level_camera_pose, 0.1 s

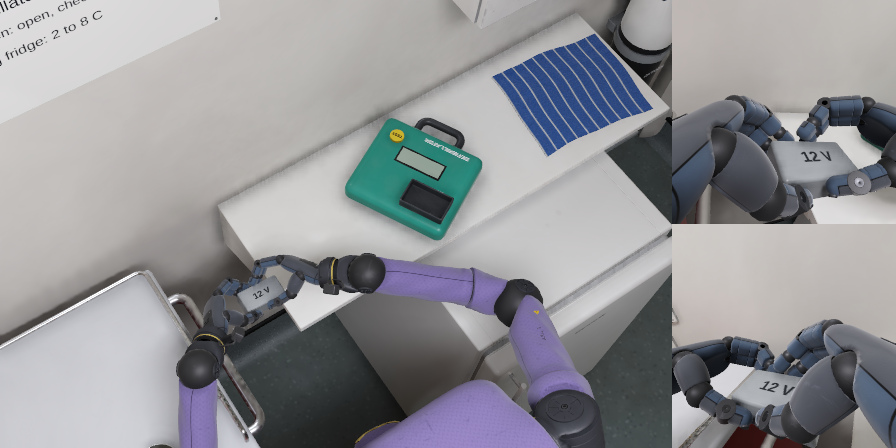R -83 1641 722, -72 53 -45, -61 -15 78, 38, tips 18 13 106, 26 67 106, 7 67 106. L -115 1653 705, 68 58 45, 54 1 -84, 41, tips 17 -10 106, 26 -66 107, 7 -66 107. Camera 2676, 3 88 47, 100 -3 0
R479910431428553455439485578038t500500500i500500500m500500500 L471913426568558545554501416041t500500500i500500500m500500500

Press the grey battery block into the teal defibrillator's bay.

R479910431428553455440485578024t499516497i500489498m500494499 L471913426568558545555501416042t500502500i500498500m500498500
